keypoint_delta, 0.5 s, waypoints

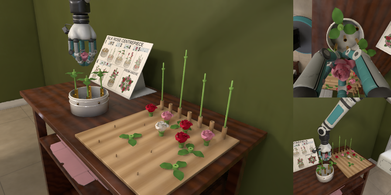R -244 202 868, 1 100 0, 100 -1 4, 8, tips 0 -12 145, 12 -4 145, 7 10 145, -7 10 146, -11 -4 146. Base. Camera 418, 1 37 93, 100 -3 0

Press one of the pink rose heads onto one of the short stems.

R444512531492500491502500508t500518488i471509477m482477478r518474475l530510476 B500500500
